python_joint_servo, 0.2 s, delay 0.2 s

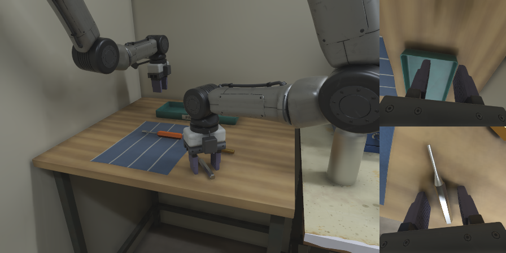R joints 11 27 -77 105 17 -81 29, 202 -76 12, 0 0 -100, 72 -69 0, 47. L joints 24 6 1 71 5 -95 95, 545 300 98, 0 0 -100, 99 15 0, 40. Torso joints 546. Base. Camera -336 -348 372, 80 46 -38, 49 -87 -3
right.servo_j([0.195, 0.478, -1.347, 1.835, 0.300, -1.417, 0.505])
right.gripper.move(0.047)
left.servo_j([0.414, 0.112, 0.026, 1.234, 0.094, -1.650, 1.657])
left.gripper.move(0.040)
torso.move(0.546)
base.move(0.000, 0.000, 0.000)

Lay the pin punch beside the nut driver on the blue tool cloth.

right.gripper.move(0.000)
